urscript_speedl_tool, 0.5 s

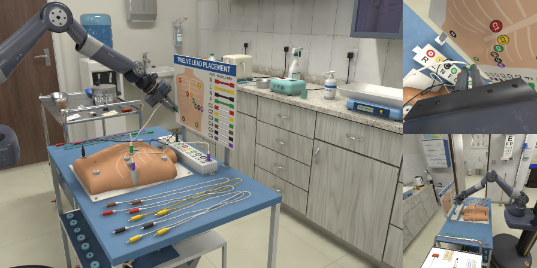R -119 365 1413, 65 72 24, 74 -67 -1, 11. Base. Camera 563, 0 32 95, 100 1 0

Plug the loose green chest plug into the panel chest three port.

speedl(in_tool([-0.080, 0.035, 0.012, 0.00, -0.03, 0.71]), a=5)
rq_move(255)
set_base([0.000, 0.000, 0.000])
